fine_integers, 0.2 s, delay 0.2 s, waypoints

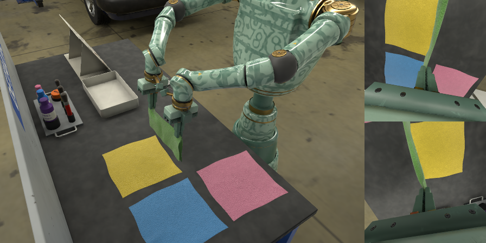R 569 -96 199, 12 0 -99, 99 -1 12, 3. L 570 103 198, 11 0 -99, -99 2 -11, 2. Base. Camera 968 726 885, -42 -63 -65, -83 55 0
56936,-9628,19852,21713,21490,1306,273,56995,10313,19762,-21449,21789,-1174,243,0,0,0

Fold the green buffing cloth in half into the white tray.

59179,-9534,19843,21562,21344,1468,508,59268,10344,19853,-21382,21719,-1282,0,9,22,-4
